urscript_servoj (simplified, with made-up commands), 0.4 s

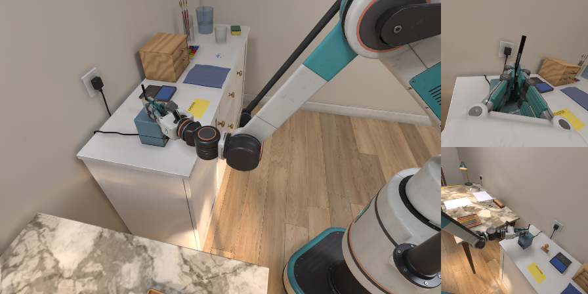R joints -46 53 151 -91 28 -89, 705 519 154, 95 30 1, 30 -96 1, 7. Torso joints 29. Camera 66 647 597, 59 -36 -72, -53 -85 -1
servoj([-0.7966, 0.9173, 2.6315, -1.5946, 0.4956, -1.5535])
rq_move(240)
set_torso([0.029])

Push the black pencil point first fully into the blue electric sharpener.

servoj([-0.7970, 0.9332, 2.6437, -1.5681, 0.4961, -1.5761])
rq_move(254)
